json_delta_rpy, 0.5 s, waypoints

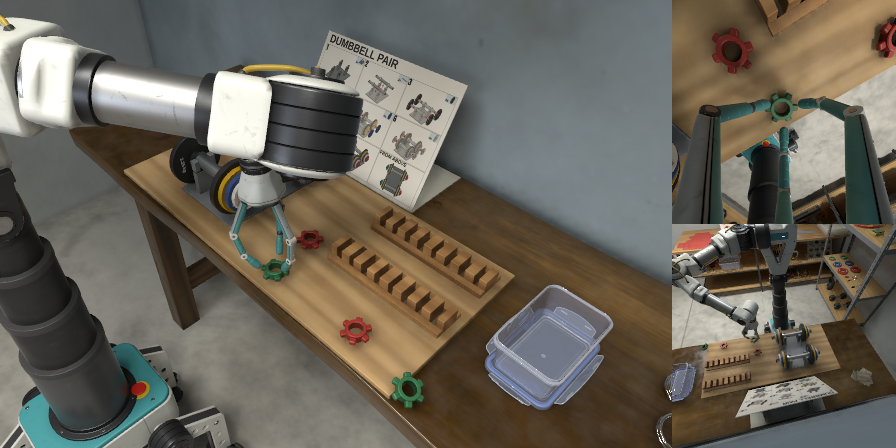R 366 -270 51, -4 -14 -99, -86 -50 10, 49, tips 0 -31 199, 27 15 199, -26 15 199. Base. Camera -70 -881 797, 53 53 -66, 71 -71 0

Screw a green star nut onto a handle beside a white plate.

{"arm": {"position": {"x": 0.6, "y": -0.4, "z": -24.9}, "rotation": {"roll": 0.1, "pitch": -0.1, "yaw": 0.0}, "grip": 0.12, "thumb": {"thumb_x": 0.0, "thumb_y": 17.5, "thumb_z": -4.0}, "index": {"index_x": -19.9, "index_y": -12.0, "index_z": -4.8}, "middle": {"middle_x": 19.9, "middle_y": -12.0, "middle_z": -4.8}}, "base": {"forward": 0.1, "left": 0.0, "turn_left": 0.0}}
